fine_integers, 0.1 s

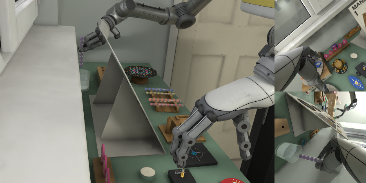R 670 -272 176, 83 13 -54, -17 98 -3, 3, tips 16 36 134, 18 63 135, 7 49 68, -11 46 61. L 434 468 199, 0 0 -100, -100 0 0, 104, tips 9 10 133, 25 -112 135, 6 -113 135, -11 -113 131. Base. Camera 647 840 463, -18 -91 -38, -98 16 9
67001,-27174,17577,-2003,21275,745,317,1622,3630,13399,1796,6272,13513,728,4862,6802,-1080,4650,6056,43415,46798,19853,22196,-22198,-7,10370,877,988,13310,2492,-11248,13484,649,-11252,13532,-1139,-11327,13128,0,0,0

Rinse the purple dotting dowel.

67022,-27213,17385,-2004,21276,745,0,1422,4729,12999,1918,5337,13140,723,4865,6799,-1078,4656,6058,43430,46806,19841,22202,-22201,3,10370,877,988,13310,2492,-11248,13484,649,-11252,13532,-1139,-11327,13128,2,10,0
